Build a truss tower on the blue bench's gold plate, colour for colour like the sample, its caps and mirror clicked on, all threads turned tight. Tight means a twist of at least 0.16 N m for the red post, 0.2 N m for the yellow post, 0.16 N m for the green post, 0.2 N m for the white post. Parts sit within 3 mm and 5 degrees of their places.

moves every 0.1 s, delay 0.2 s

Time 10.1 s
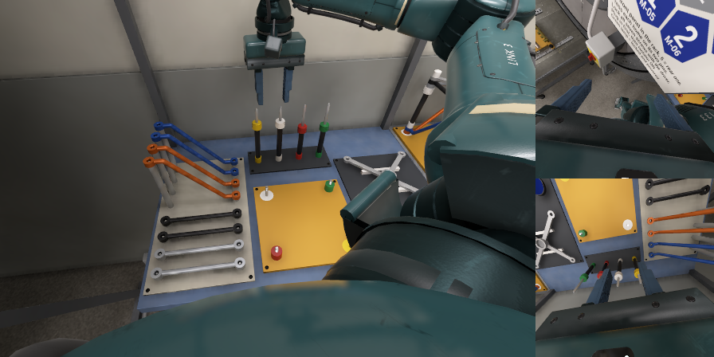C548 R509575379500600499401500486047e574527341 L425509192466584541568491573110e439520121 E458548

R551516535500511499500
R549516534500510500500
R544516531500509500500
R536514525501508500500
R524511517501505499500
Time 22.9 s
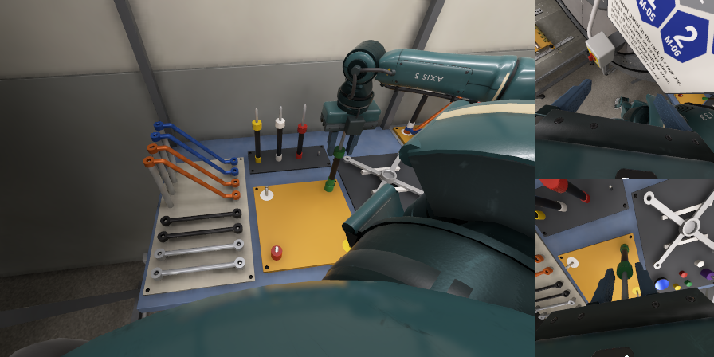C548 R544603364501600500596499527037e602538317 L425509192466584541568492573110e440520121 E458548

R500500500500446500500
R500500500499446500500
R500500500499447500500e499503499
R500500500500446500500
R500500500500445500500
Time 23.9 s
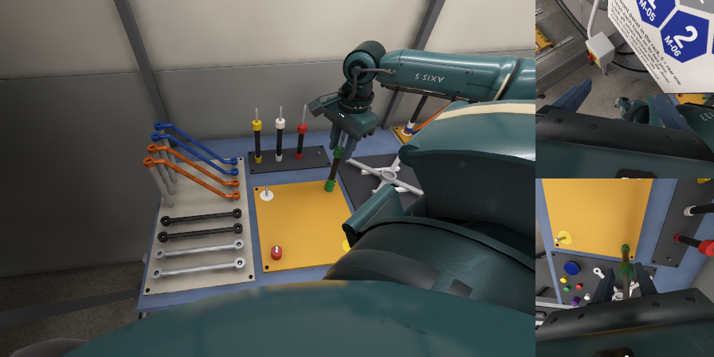C548 R544603364500600501434500575037e602538317 L425509192466584541568492573110e439520121 E458548

R500499500500446500500
R500500500500450500500
R500500500500469500500
R500500500500489500500
hold
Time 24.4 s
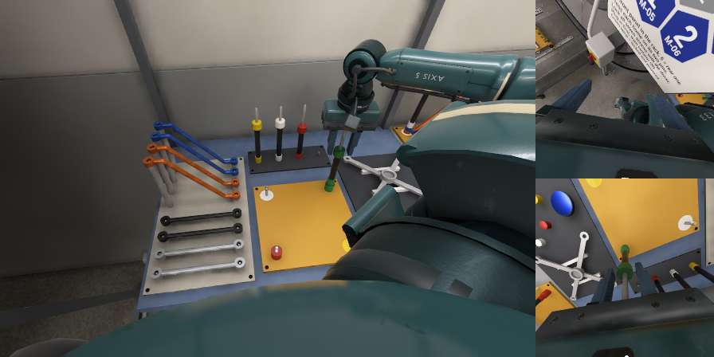C548 R545603364500600500400500497037e602538317 L425509192466584541568492573110e440520121 E458548

hold
R500500500500500500464
hold
hold
hold
R500500500500504500500
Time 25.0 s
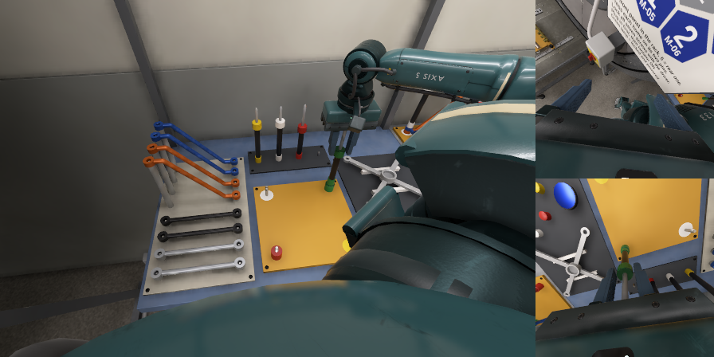C548 R544602364500600500400500495026e602538317 L425509192466584541568492573110e440520121 E458548

R500500500500524500500
R500500500500544500500e499503500
R500500500500554500500
R500500500500556500500
R501500500500556500500
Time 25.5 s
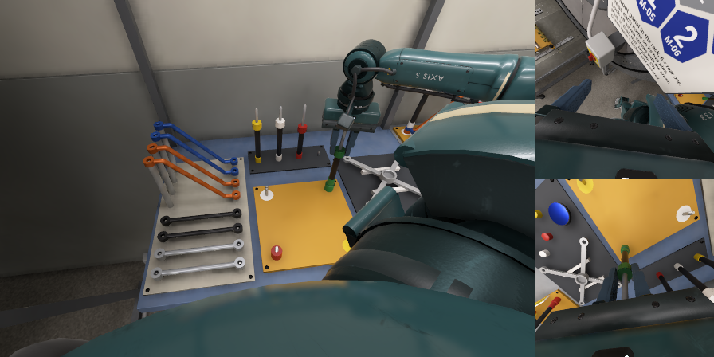C548 R544602364500600500408500538025e602538317 L425509192466584541568492573110e440520121 E458548

R501500500500556500500
R501500500500555499500
R501500499500557499500e500502499
R501500499500557499500
R502500499500556499500
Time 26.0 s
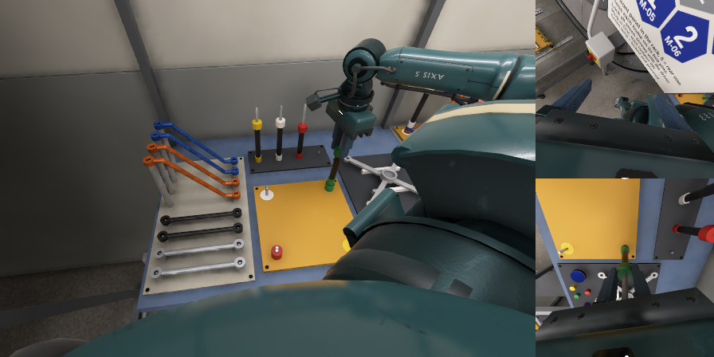C548 R544602365500600500486500599025e602538317 L425509192466584541568492573110e440520121 E458548

R502500498500555499500
R501500498500556499500e500502498
R501500498500557499500
R501500498500556499500
R501500497500555499500
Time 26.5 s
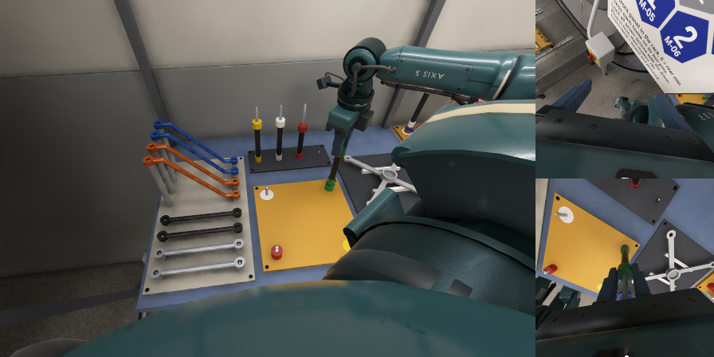C548 R544602365500600500579500562025e602538317 L425508192466584541568492573110e440520121 E458548

R501500497500556499500
R500500497500556499500e500503499 Le500499500
R500500497500556499500
R500500497500555499500
R500500497500556499500
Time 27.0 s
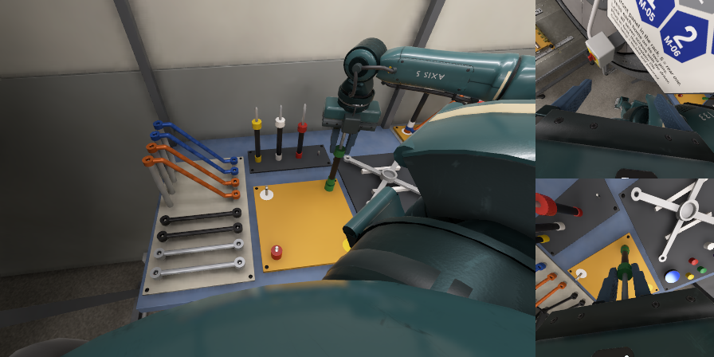C548 R544603365500600501593500463025e602539317 L425509192466584541568492573110e440520121 E458548

R499500497500556500500
R499500498499552500500
R499500498499533500500
hold
hold
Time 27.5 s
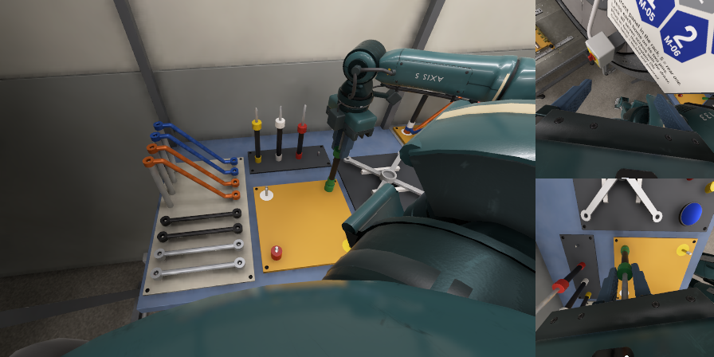C548 R545603365501600500522500402025e602538317 L425509192466584541568492573110e440520121 E458548

hold
R499500498500500500511
hold
hold
hold
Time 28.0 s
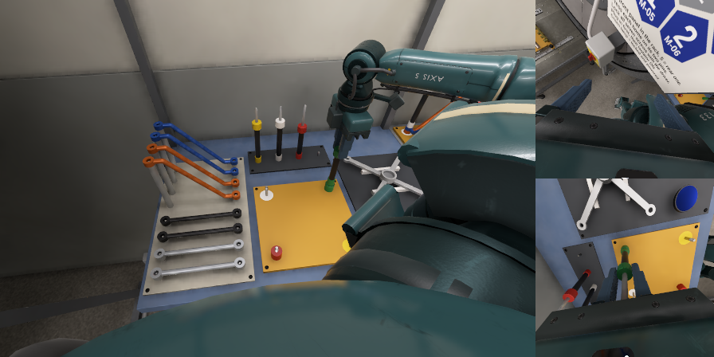C548 R545603364501600501517501401035e602538317 L425509192466584541568492573110e440520121 E458548

R500501500499487500500e500503499
R500500500499465500500
R500500501500449500500
R500500500500444500500
R499500500499445500500
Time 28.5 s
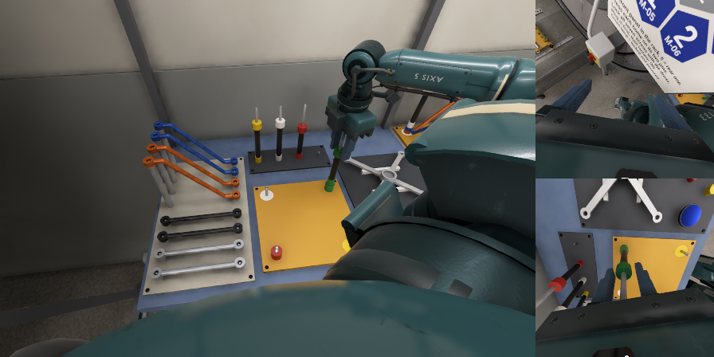C548 R545603364501600500558500418036e602539317 L425509192466584541568492573110e440520121 E458548

R499500500499444500500e499501500
R500500500500444500500
R500500500500444500500
R501500500500444500500
R500500500499445500500e500501499
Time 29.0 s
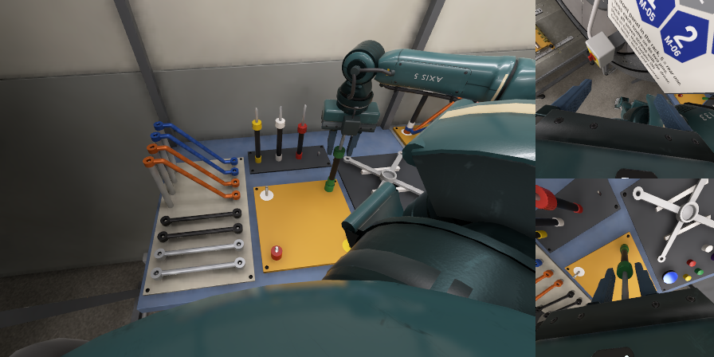C548 R544603364501600500600499509036e602538317 L425509192466584541568492573110e440520121 E458548

R500500500499444500500
R500500501500445500500
R500500500500444500500
R500500500499444500500e500501499
R500500500499444500500
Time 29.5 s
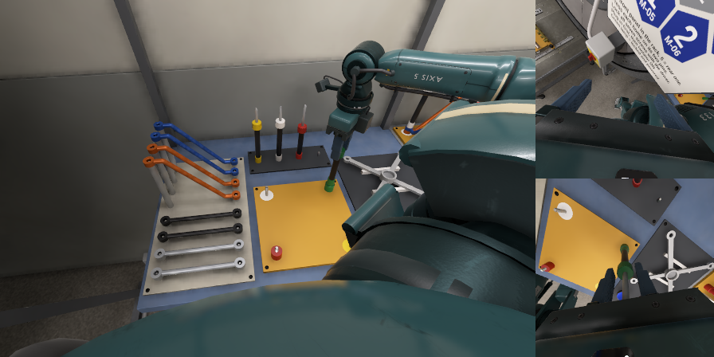C548 R544603364501600500543499590036e602538317 L425509192466584541568492573110e440520121 E458548

R500500500500443501500
R500500499500444500500
R500499500500445500500e500501499
R500500500499444500500
R500500501499444500500
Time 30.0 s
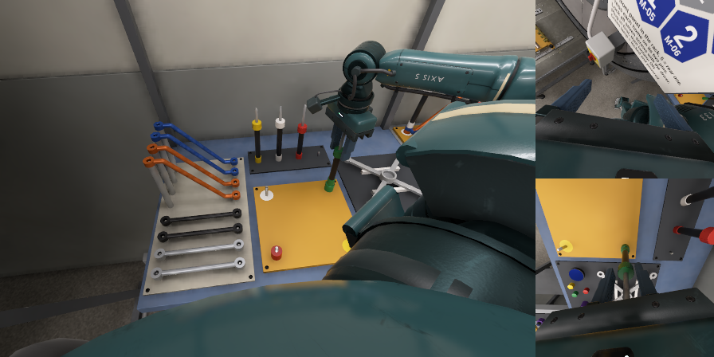C548 R544603364501600501444500583036e602538317 L425509192466584541568492573110e440520121 E458548

R500500500500444500500
R500500500500445500500e500501499
R500500500500457500500
R500500500500479500500
hold
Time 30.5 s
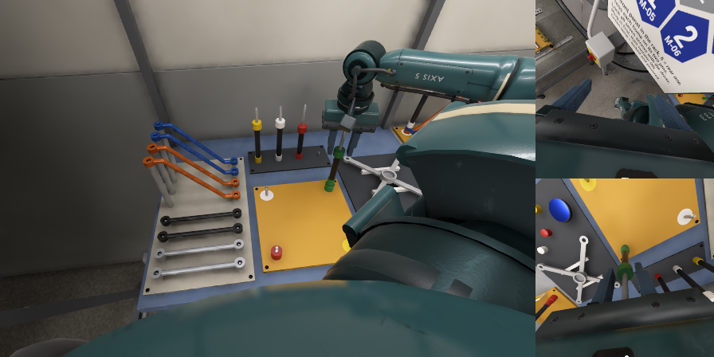C548 R544603364500600500400500501036e602538317 L425509192466584541568492573110e440520121 E458548

R500500500
hold
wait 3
R499501500
hold
R500500500
